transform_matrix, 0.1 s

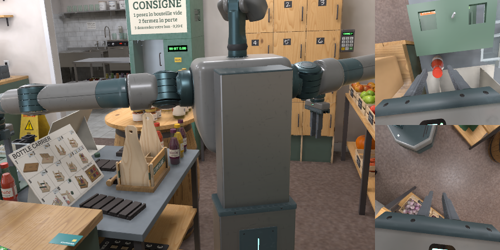R 491 -489 155, 0 0 -100, 98 20 0, 30. L 353 902 176, 0 0 -100, 94 -34 0, 66. Base. Camera -1143 300 724, 96 -10 -28, -12 -99 -5
right matrix: -0.198 0.980 0.001 0.491 0.980 0.198 -0.003 -0.489 -0.003 0.000 -1.000 0.155; gripper: 0.030
left matrix: 0.344 0.939 0.002 0.353 0.939 -0.344 0.002 0.902 0.003 0.001 -1.000 0.176; gripper: 0.066
base: 0.000 0.000 0.000

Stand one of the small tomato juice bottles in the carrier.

right matrix: -0.198 0.980 0.000 0.491 0.980 0.198 -0.003 -0.489 -0.003 -0.001 -1.000 0.155
left matrix: 0.344 0.939 0.003 0.352 0.939 -0.344 0.003 0.901 0.004 0.002 -1.000 0.173
